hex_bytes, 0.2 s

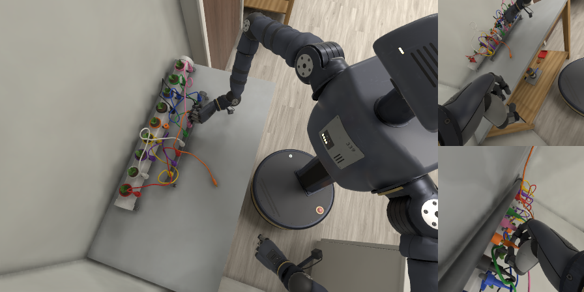R -199 1013 523, -94 17 30, -30 0 -95, 1, tips 17 35 105, 19 56 107, 6 45 63, -10 43 56, -22 42 51. L 129 968 -62, 0 100 0, 67 0 -74, 11, tips 17 -28 107, 18 -65 108, 6 -43 74, -10 -40 66, -21 -39 60. Base. Camera 1106, -5 94 33, 100 5 0

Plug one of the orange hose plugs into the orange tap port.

8167DF7FC800800800FFF800800800800800800800800800800800800800800800800800800800800800E21800800800800800800800800800800800800800800800800800800
